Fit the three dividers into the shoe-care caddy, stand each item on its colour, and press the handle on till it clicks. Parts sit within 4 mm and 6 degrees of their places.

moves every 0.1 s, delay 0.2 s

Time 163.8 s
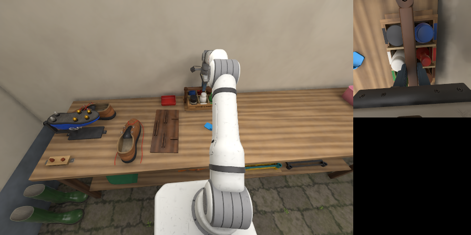C549 R545657455501600501491499600021e540570367 E495550

R500504500
R500500500
R500497500
R500496500
hold
hold
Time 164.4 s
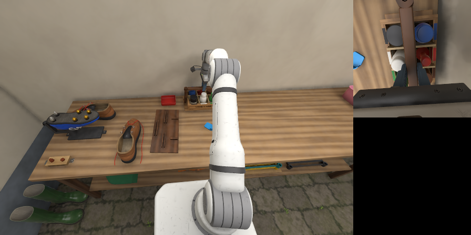C550 R545657454501600501491499600021e540569365 E495550

R500498500
R500500500500500500517
hold
hold
hold
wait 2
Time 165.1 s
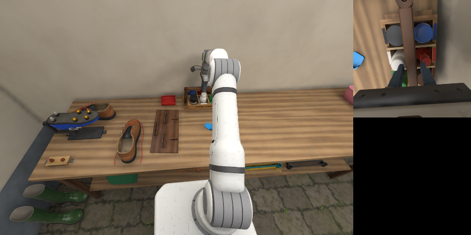C550 R545657454501600501491499600038e540569365 E495550

R500490500
R500478499
R499463496500500502500
R498455492500500504500
R497453484499500509500
R495457475498500514500
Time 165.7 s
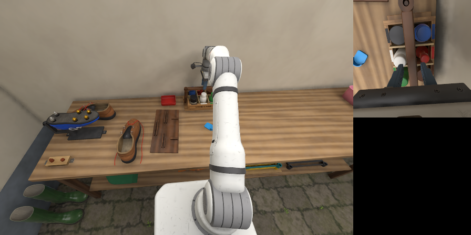C550 R545649454500600501491499600038e540566363 E495550

R494465470498500517500
R494471469499500518500
R494478473499500516500
R496482479499500513500
R497490488
